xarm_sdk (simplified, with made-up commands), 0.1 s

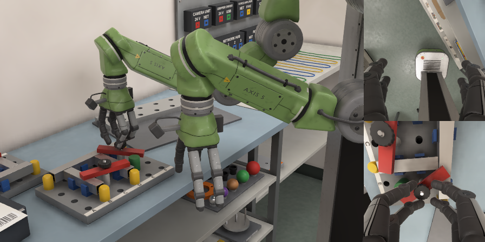R 476 -272 95, 1 0 -100, 54 -84 1, 23, tips 18 -20 147, 18 20 147, -18 19 147, -18 -8 141. L 373 109 154, 0 0 -100, 0 -100 0, 126, tips 18 74 147, 18 -74 147, -18 -74 147, -18 74 147. Base. Camera 603 869 606, -24 -90 -38, -96 26 -2
right.set_servo_cartesian([476.3, -272.0, 95.0, 179.5, -0.4, 32.7])
right.set_gripper_position(157)
right.move_thumb(18.4, -19.6, 146.6)
right.move_index(18.4, 19.7, 146.5)
right.move_middle(-18.4, 18.6, 146.8)
right.move_ring(-18.4, -7.7, 140.6)
left.set_servo_cartesian([372.5, 109.1, 154.3, -179.9, 0.1, 0.0])
left.set_gripper_position(850)
left.move_thumb(18.4, 74.0, 146.6)
left.move_index(18.4, -74.1, 146.5)
left.move_middle(-18.4, -74.1, 146.5)
left.move_ring(-18.4, 74.1, 146.5)
base.move(0.0, 0.0, 0.0)

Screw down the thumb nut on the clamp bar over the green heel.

right.set_servo_cartesian([473.4, -269.9, 87.8, 180.0, -0.2, 49.4])
right.set_gripper_position(155)
right.move_thumb(18.3, -19.5, 146.6)
right.move_index(18.4, 20.5, 146.9)
right.move_middle(-18.4, 18.5, 146.6)
right.move_ring(-18.4, -42.2, 149.6)
left.set_servo_cartesian([373.1, 109.4, 154.1, -180.0, 0.1, 0.0])
